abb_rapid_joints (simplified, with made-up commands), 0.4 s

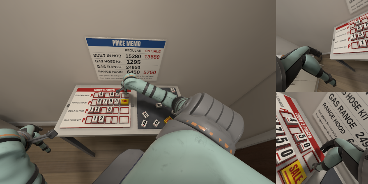R joints 12 42 -11 108 44 -94 77, 466 -369 71, 0 0 -100, 90 -43 0, 48, tips 13 9 105, 18 69 105, 4 69 105. L joints 26 -8 -21 131 57 -165 91, 396 81 218, 0 0 -100, -100 0 0, 81, tips 13 10 103, 18 -89 104, 3 -90 105. Torso joints 305. Base. Head -47 47. Camera 81 -60 631, 42 -50 -76, -73 -69 5
T_ROB_R: MoveAbsJ [11.9,42.0,-10.8,108.0,44.3,-93.8,77.0], v10, fine, tool0;
T_ROB_R: g_MoveTo 48.0;
T_ROB_R: Set_thumb [12.6,8.8,104.6];
T_ROB_R: Set_index [18.0,69.1,105.2];
T_ROB_R: Set_middle [3.7,69.5,105.4];
T_ROB_L: MoveAbsJ [25.9,-7.6,-20.5,130.6,56.8,-164.5,91.2], v10, fine, tool0;
T_ROB_L: g_MoveTo 80.6;
T_ROB_L: Set_thumb [12.8,10.3,103.3];
T_ROB_L: Set_index [17.8,-89.0,104.3];
T_ROB_L: Set_middle [3.4,-89.5,105.3];
Set_torso [305.0];
Set_base [0.0,0.0,0.0];
Set_head [-46.8,46.6];

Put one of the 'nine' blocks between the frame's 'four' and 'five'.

T_ROB_R: MoveAbsJ [-12.8,63.1,0.9,111.1,64.1,-57.8,35.5], v400, fine, tool0;
T_ROB_R: Set_thumb [12.7,8.3,104.6];
T_ROB_R: Set_index [18.0,68.6,105.3];
T_ROB_R: Set_middle [3.7,69.4,105.5];
T_ROB_L: MoveAbsJ [26.0,-7.3,-20.4,130.5,56.9,-164.3,91.2], v10, fine, tool0;
